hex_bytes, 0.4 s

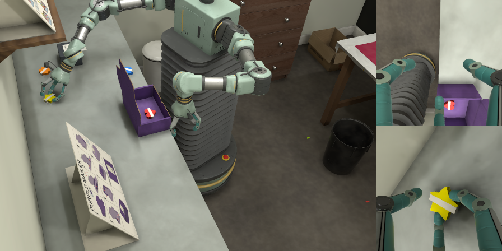R -585 1384 1509, -51 77 -40, 60 64 47, 50, tips 0 -41 146, 25 14 149, -25 14 149. L 48 1250 1208, 0 100 0, -60 0 -80, 90, tips 0 53 146, 46 -27 147, -46 -26 147. Base. Camera 2269, 4 72 70, 100 -6 0

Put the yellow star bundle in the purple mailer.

7F479372D800800800C2F8008008007E880E80281A80E8028008008008008008005CC800800800800800800800800800800800800
